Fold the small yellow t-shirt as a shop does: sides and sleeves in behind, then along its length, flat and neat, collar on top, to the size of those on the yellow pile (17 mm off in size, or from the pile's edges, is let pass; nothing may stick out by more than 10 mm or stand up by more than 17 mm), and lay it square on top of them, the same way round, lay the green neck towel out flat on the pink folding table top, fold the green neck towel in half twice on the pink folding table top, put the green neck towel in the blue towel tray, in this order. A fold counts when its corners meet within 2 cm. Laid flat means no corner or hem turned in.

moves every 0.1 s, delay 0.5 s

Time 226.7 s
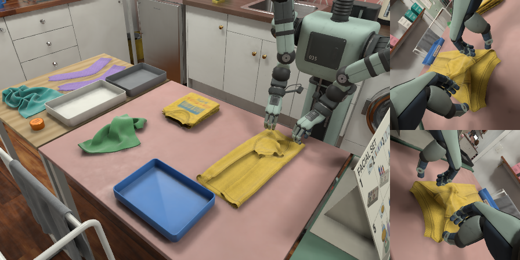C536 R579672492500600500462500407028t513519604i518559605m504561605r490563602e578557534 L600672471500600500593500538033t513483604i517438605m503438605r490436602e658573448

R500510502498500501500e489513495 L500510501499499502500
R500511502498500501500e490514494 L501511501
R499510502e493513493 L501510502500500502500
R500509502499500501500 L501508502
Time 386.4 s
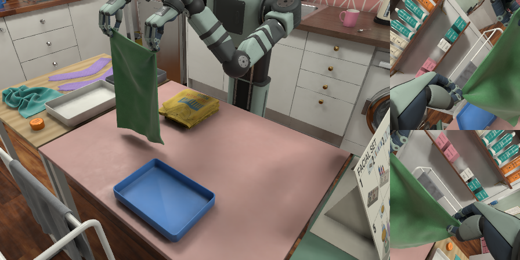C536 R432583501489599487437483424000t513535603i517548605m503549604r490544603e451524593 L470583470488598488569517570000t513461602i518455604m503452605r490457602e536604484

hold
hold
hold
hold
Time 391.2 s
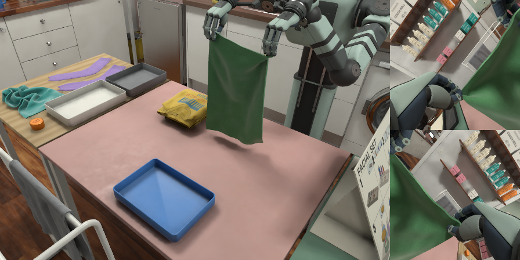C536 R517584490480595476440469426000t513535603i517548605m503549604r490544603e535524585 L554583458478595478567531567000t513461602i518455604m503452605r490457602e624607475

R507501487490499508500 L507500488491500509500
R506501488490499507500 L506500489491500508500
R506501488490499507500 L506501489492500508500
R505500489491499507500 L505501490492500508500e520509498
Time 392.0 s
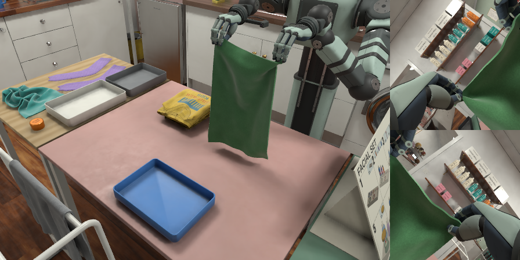C536 R521584477461576448454435439000t513536603i517548605m503549604r490544603e535526574 L558584446454576454554565554000t513461602i518454604m503452605r490457602e641618471

hold
hold
hold
hold
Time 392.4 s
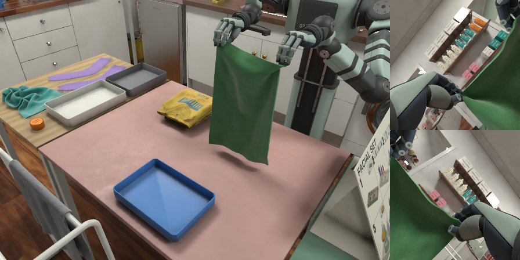C536 R523584472455567440460426446000t513536603i517548605m503549604r490544603e536529568 L560584442448567447547574548000t513461602i518454604m503452605r490457602e651620468

hold
L500500502
hold
hold
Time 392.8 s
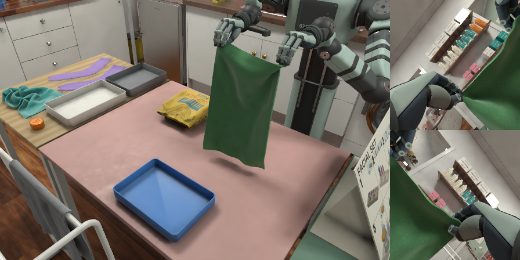C536 R523584473455567440460425447000t513536603i517548605m503549604r490544603e536529568 L559584442448567447547574547000t513461602i518454604m503452605r490457602e651620468

L501499502
hold
Le502497497
Le509489490
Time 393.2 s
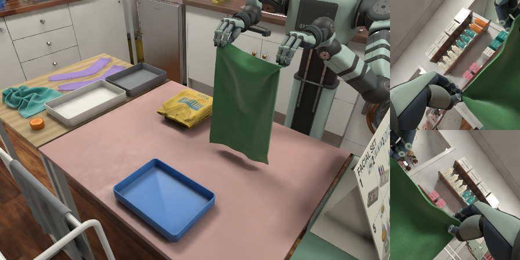C536 R523584472455567440460426446000t513536603i517548605m503549604r490544603e536529568 L559584442448567447547574548000t513461602i518454604m503452605r490457602e651620468

Le514482485
Le513481485
L501499502e511481487
Le508480489
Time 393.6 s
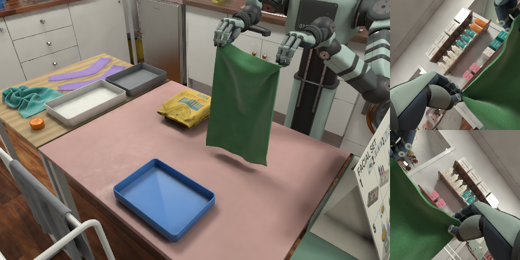C536 R523584473455567440460426446000t513536603i517548605m503549604r490544603e536529568 L559584442448567447547574548000t513461602i518454604m503452605r490457602e652619467

L500499502e508479489
Le506477490
Le505477491
Le504476492
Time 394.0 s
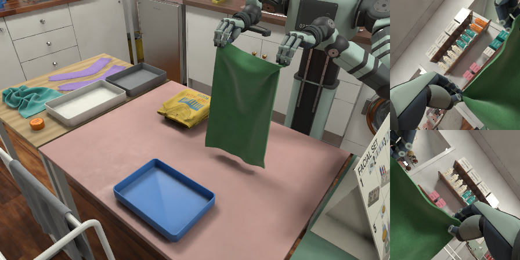C536 R523584472455567440460426446000t513536603i517548605m503549604r490544603e536529568 L559584442448567447547574548000t513461602i518454604m503452605r490457602e658610460

Le503473492
L500499502500500500500e501471493
Le500469493
Le500467495
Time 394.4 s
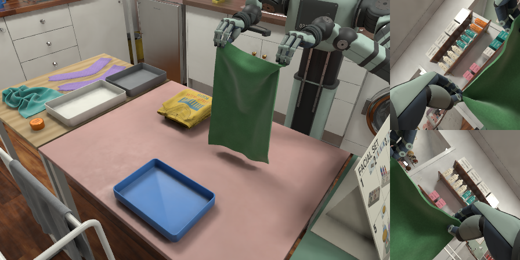C536 R523584473455567440460426446000t513536603i517548605m503549604r490544603e536529568 L559584442448567447547574548000t513461602i518454604m503452605r490457602e661599455

Le499466497
Le498464500
L501499501500500500500e498463501
L500499502e496464503
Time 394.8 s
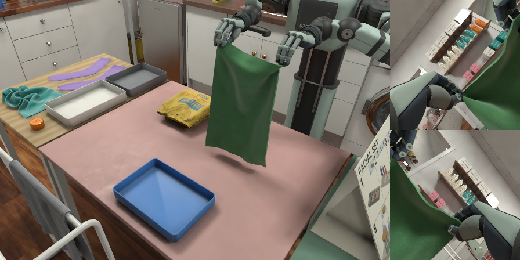C536 R523584472455567440460426446000t513536603i517548605m503549604r490544603e536529568 L559584443448567447547574547000t513461602i518454604m503452605r490457602e662586452

L501499502e497474503
hold
hold
hold
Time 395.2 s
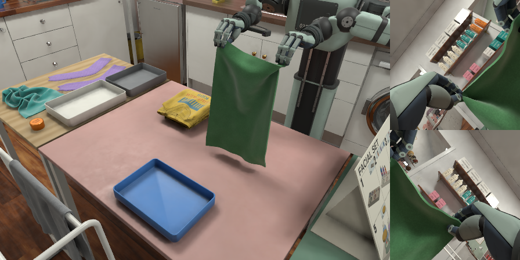C536 R523584472455567440460426446000t513536603i517548605m503549604r490544603e536529568 L559584442448567447547574548000t513461602i518454604m503452605r490457602e662571451

hold
hold
L500499502
hold
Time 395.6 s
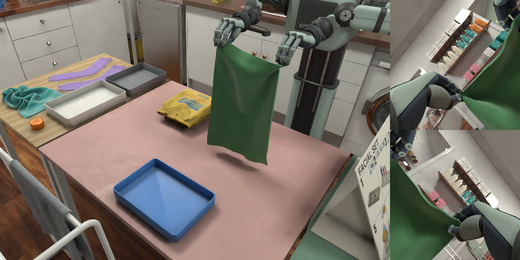C536 R523584473455567440460425447000t513536603i517548605m503549604r490544603e536528568 L559584442448567447547574548000t513461602i518454604m503452605r490457602e662564452

hold
hold
hold
hold
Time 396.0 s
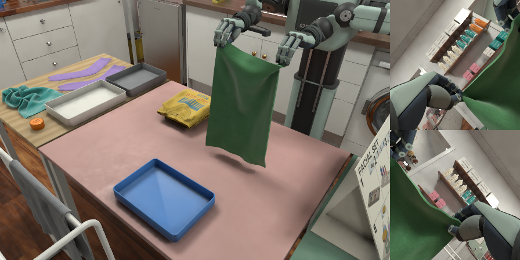C536 R523584472455567440460426446000t513536603i517548605m503549604r490544603e536528568 L559584442448567447547574548000t513461602i518454604m503452605r490457602e662564452

hold
hold
hold
hold
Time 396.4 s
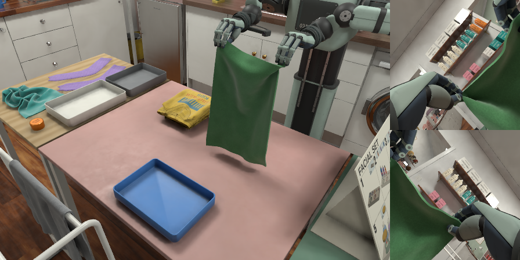C536 R523584472455567440460426446000t513536603i517548605m503549604r490544603e536528568 L559584442448567447547574548000t513461602i518454604m503452605r490457602e662564452

hold
hold
hold
hold
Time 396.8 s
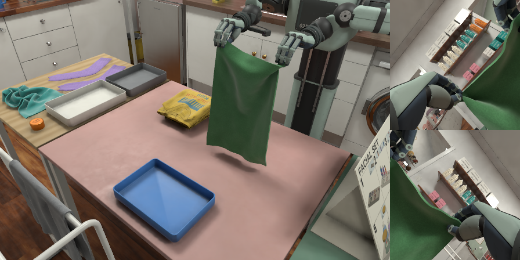C536 R523584472455567440460426446000t513536603i517548605m503549604r490544603e536528568 L559584442448567447547574548000t513461602i518454604m503452605r490457602e662564452

R498500498 L498499498
R494500494 L494499494500501500500
R492500491 L491499491
R491499490 L491498490500501500500
R490499489 L490499489500501500500
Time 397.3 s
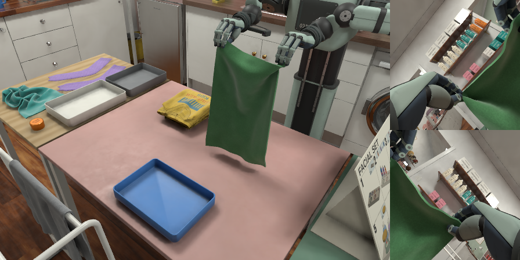C536 R523584472455567440460426446000t513536603i517548605m503549604r490544603e536528568 L559584442448567447547574548000t513461602i518454604m503452605r490457602e662564452

R489500488 L489499488500501500500
R489500487e498507493 L489499488500502500500
R488500487 L488500487
R487500486 L487500486
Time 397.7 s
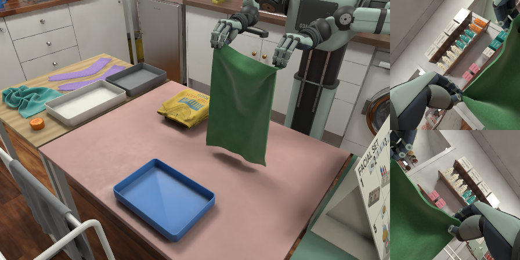C536 R519584468455567440460426446000t513536603i517548605m503549604r490544603e536529566 L555584438447567448548574547000t513461602i518454604m503452605r490457602e661562453

R487500486 L487499486500501500500e490503501
R487499486 L487500486500502500500
R487500486 L487500486
R488501487 L488501487500502501500
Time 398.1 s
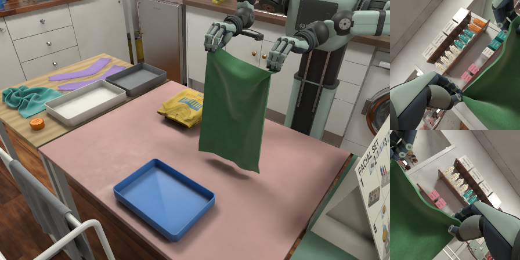C536 R514584463455567440460426446000t513536603i517548605m503549604r490544603e536531564 L551584433446567449549574546000t513461602i518454604m503452605r490457602e660560453

R488502487 L488502487
R488503488 L489503487500501500500
R489503488 L489503488
R490503489 L490503489500501500500
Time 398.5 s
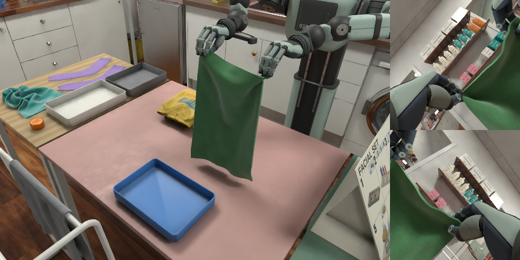C536 R508584456455567440460426446000t513536603i517548605m503549604r490544603e536533560 L545585426445567450550574545000t513461602i518454604m503452605r490457602e656561453

R491503490 L491503490
R492502492 L492502492500501500500
R494502494 L494502494
R497500497 L497501497
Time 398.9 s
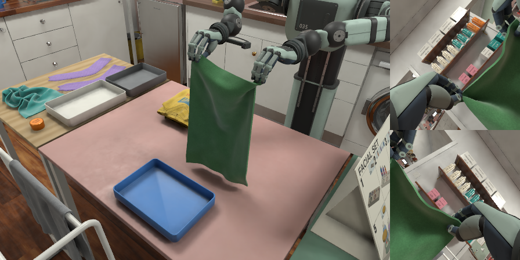C536 R502586450455567440460426446000t513536603i517548605m503549604r490544603e536537556 L539586419444567451550574545000t513461602i518454604m503452605r490457602e651561454

L500500500499500501500
hold
R501499502 L502499501500500500500
hold
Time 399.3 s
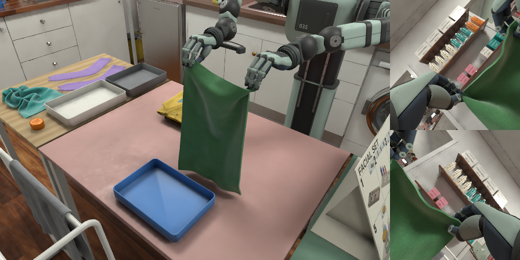C536 R498587445455567440460426446000t513536603i517548605m503549604r490544603e537541551 L535587415444567452551574544000t513461602i518454604m503452605r490457602e647562455

hold
hold
hold
R500500502
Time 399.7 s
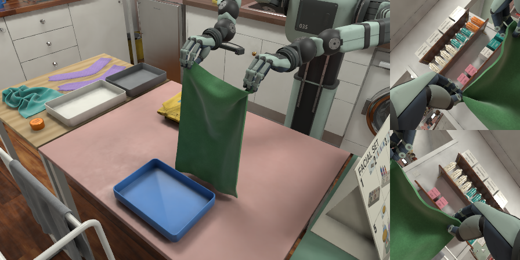C536 R498587444455567440460425446000t513536603i517548605m503549604r490544603e537542550 L534588414443567452551575543000t513461602i518454604m503452605r490457602e646563456

hold
hold
hold
hold
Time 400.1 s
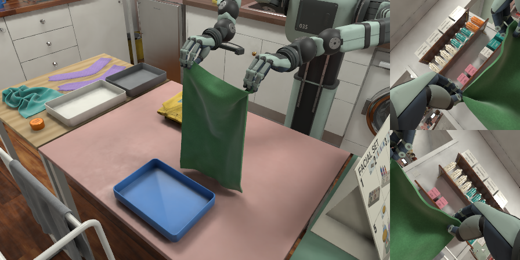C536 R497588444455567440460425446000t513536603i517548605m503549604r490544603e537542551 L534588414443567452551574543000t513461602i518454604m503452605r490457602e646563456

hold
hold
hold
hold
